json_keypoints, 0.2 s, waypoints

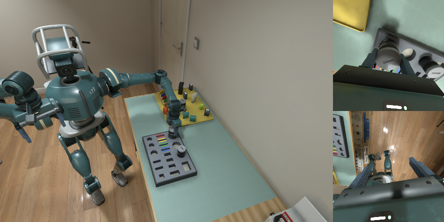R 355 -218 455, 0 0 -100, 0 -100 0, 110. L 438 388 92, 0 0 -100, 96 -29 0, 59. Base. Camera 1002 -220 984, -54 52 -66, 68 73 2
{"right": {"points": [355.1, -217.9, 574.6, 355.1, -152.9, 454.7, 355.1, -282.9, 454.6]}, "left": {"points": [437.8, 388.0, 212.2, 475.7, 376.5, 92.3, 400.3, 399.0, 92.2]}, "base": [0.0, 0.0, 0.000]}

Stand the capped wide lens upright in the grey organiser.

{"right": {"points": [354.9, -218.1, 574.7, 354.9, -153.1, 454.7, 354.9, -283.1, 454.6]}, "left": {"points": [436.7, 388.7, 208.2, 469.6, 377.9, 88.0, 402.1, 398.6, 88.4]}, "base": [-0.1, 0.0, 0.000]}
